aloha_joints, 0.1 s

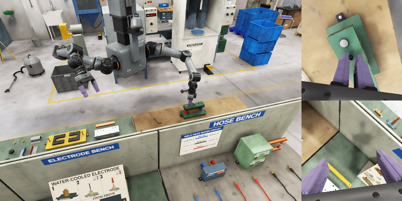R joints 60 135 -30 127 -64 32 -92, 301 -520 1444, 59 -1 -81, 34 -90 26, 94. L joints 74 44 -91 83 -77 -10 155, 514 294 1000, 0 0 -100, -44 90 0, 15. Torso joints 588. Base. Camera 1206 -856 2072, -58 53 -62, 69 72 -3
[1.292, 0.767, -1.592, 1.454, -1.336, -0.175, 2.697, 0.16, 1.043, 2.362, -0.528, 2.220, -1.113, 0.553, -1.610, 1.00, 0.588, 0.000, 0.000, 0.000]

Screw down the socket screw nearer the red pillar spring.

[1.279, 0.762, -1.580, 1.443, -1.336, -0.183, 2.768, 0.16, 1.043, 2.363, -0.528, 2.219, -1.113, 0.553, -1.611, 1.00, 0.588, 0.000, 0.000, 0.000]
